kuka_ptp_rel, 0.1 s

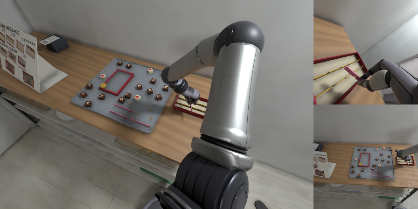R joints 148 52 -16 101 -77 -75 156, 297 -491 875, -7 -5 -100, -79 -60 8, 0, tips 12 32 105, 14 43 105, 6 37 55, -8 35 50. Torso joints 760. Base. Head -46 52. Camera 103 -57 1426, 43 -44 -78, -72 -70 0

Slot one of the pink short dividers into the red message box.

PTP_REL {A1 0.22, A2 1.58, A3 -1.46, A4 -3.32, A5 1.79, A6 -0.93, A7 -0.46}
GRIP(0.1)
